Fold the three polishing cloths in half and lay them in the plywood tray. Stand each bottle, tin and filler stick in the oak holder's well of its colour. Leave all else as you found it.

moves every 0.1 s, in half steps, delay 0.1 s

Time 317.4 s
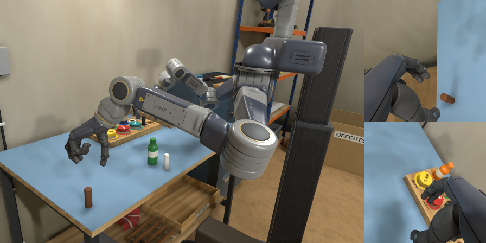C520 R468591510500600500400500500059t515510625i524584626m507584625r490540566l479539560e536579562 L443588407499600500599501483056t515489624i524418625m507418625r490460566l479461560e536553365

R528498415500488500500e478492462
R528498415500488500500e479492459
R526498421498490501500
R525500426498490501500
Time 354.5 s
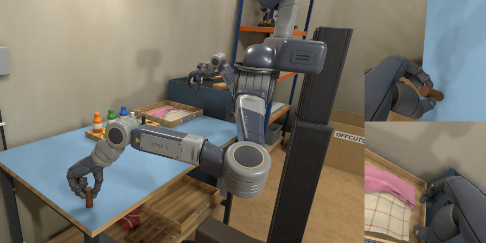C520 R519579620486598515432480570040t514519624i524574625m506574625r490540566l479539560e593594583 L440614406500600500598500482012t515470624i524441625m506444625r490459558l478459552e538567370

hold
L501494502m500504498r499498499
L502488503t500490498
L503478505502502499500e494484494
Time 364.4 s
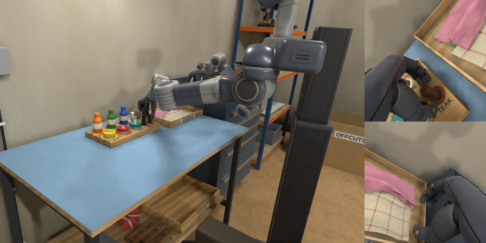C520 R519580620486598514432480570040t514519624i524574625m506574625r490540566l479539560e593594583 L463610572500600500561500421040t515481624i524426625m507425625r490460566l479461559e492556473

L503472498
L501466497
L501462497
L501466497
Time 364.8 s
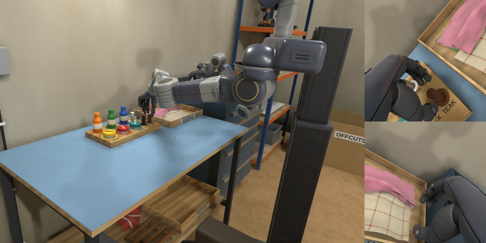C520 R519580620486598514432480570040t514519624i524574625m506574625r490540566l479539560e593594583 L463604572500600500561500421040t515481624i524426625m507425625r490460566l479461559e491553473

L501470497
L502478496
L502486496
L501492497
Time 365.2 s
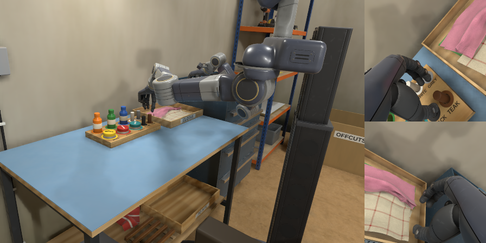C520 R519580620486598514432480570040t514519624i524574625m506574625r490540566l479539560e593594583 L463599572500600500561500421040t515481624i524426625m507425625r490460566l479461559e490551473

hold
hold
L503496494t500504500i499496500m500496500
L503490489t500512500i499487500m500488500
L503482482t500520500i500480500m500480500e489488485
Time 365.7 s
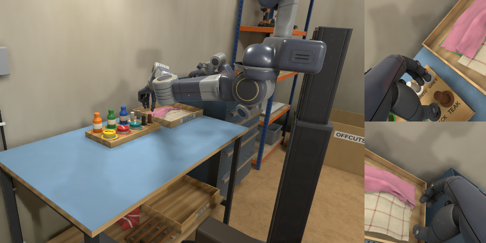C520 R519580620486598514432480570040t514519624i524574625m506574625r490540566l479539560e593594583 L463598572500600500561500421045t515483624i524423626m507423625r490460566l479461559e490551472

L506474474501498502500t500520500i500482500m500480500
L505466465501496502500i500488500
L507462457501496502500
L504466447501494502500
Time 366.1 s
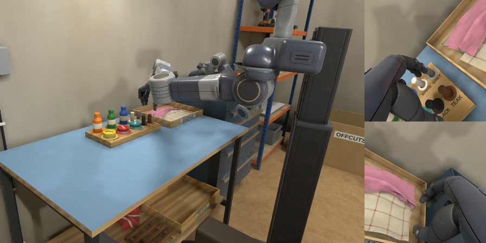C520 R519580620486598514432480570040t514519624i524574625m506574625r490540566l479539560e593594583 L464592566499600501562501422088t515505625i524402626m507401625r490460566l479461559e486548464

L502476435504492502500
L498484423505490504500e480502429
L498486416502488503500e484502424
L497486414502488503500e489502424
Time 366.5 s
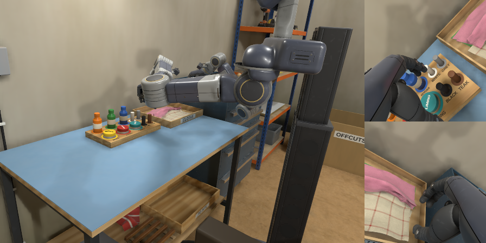C520 R519580620486598514432480570040t514519624i524574625m506574625r490540566l479539560e593594583 L463587551496600504568506427090t515506624i524401626m507401625r490460566l479461559e481549449

L499488413505490504500
L499488413505490504500
L496486412502490503500
L496486412502488503500e507502424
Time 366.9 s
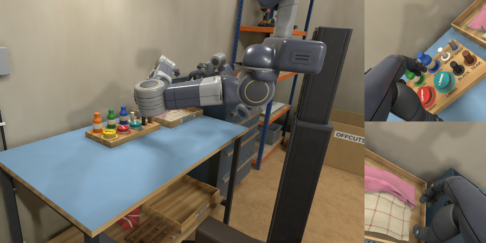C520 R519580620486598514432480570040t514519624i524574625m506574625r490540566l479539560e593594583 L462585532492599507573510433090t515506624i524401626m507401625r490460566l479461559e481551431

L497486414503488505500e511498422
L497488414503490505500
L497488414502490503500
L498486416504488502500
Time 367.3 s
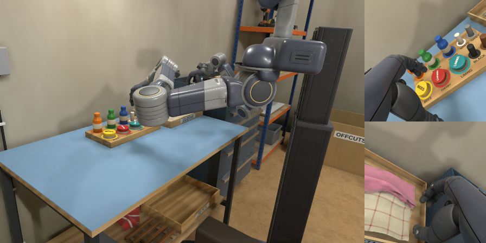C520 R519580620486598514432480570040t514519624i524574625m506574625r490540566l479539560e593594583 L461582513488599509578515440090t515506624i524401626m507401625r490460566l479461559e485552413

L497488419505488504500e531504429
L497488426502490503500
L498490436502492503500
L501492449501494502500
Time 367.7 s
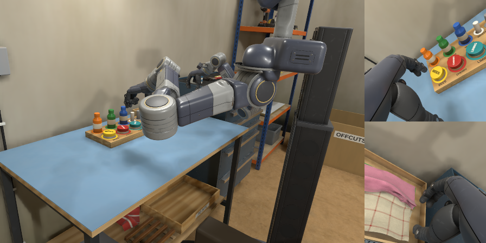C520 R519580620486598514432480570040t514519624i524574625m506574625r490540566l479539560e593594583 L460579496484598510583519447090t515506624i524401626m507401625r490460566l479461559e492554399

L500494461501496502500
L499496473
L500496484501498502500
hold
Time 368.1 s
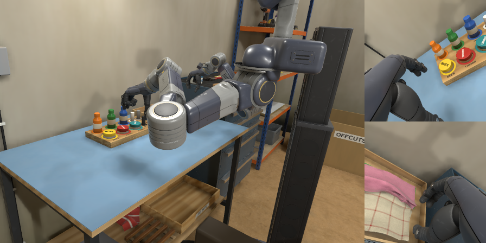C520 R519580620486598514432480570040t514519624i524574625m506574625r490540566l479539560e593594583 L459578489482598511584521449090t515506624i524401626m507401625r490460566l479461559e496555393

hold
L502500499
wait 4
L503500501
hold
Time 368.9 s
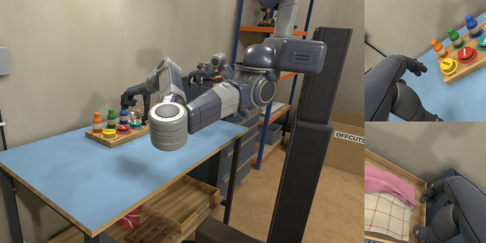C520 R519580620486598514432480570040t514519624i524574625m506574625r490540566l479539560e593594583 L459578488482598511584521450090t515506624i524401626m507401625r490460566l479461559e496555393

hold
hold
hold
hold
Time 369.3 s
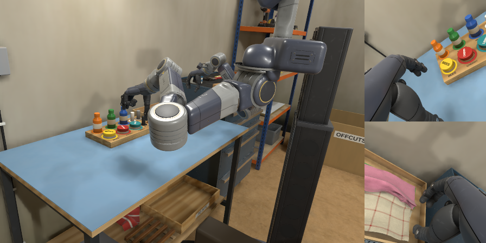C520 R519580620486598514432480570040t514519624i524574625m506574625r490540566l479539560e593594583 L459578488482598511584521450090t515506624i524401626m507401625r490460566l479461559e496555393

hold
hold
hold
hold
